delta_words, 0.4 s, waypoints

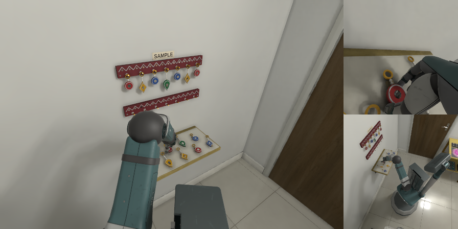R -17 690 705, -14 99 6, 38 0 93, 25, tips 15 19 125, 16 74 126, 6 44 75. Base. Head -86 32. Camera 1511, 0 53 85, 100 0 0

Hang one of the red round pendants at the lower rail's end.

R up 5 near 1 tipaway 1 close 16t501515496i501484497m500500495 B500500500 E501500
